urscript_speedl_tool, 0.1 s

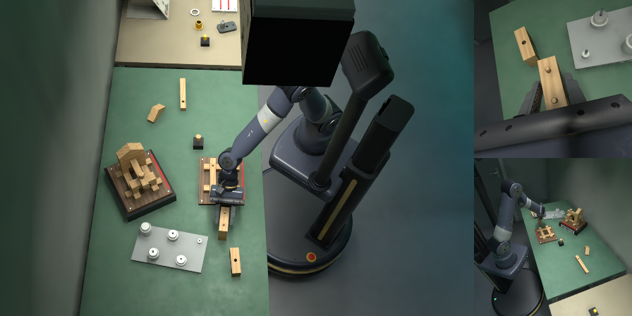R 72 1541 660, -4 74 -67, -100 0 7, 40. Base. Camera 1620, 7 86 51, 100 -8 0

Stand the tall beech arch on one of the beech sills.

speedl(in_tool([0.000, 0.000, 0.000, 0.00, 0.00, 0.00]), a=5)
rq_move(216)
set_base([0.000, 0.000, 0.00])
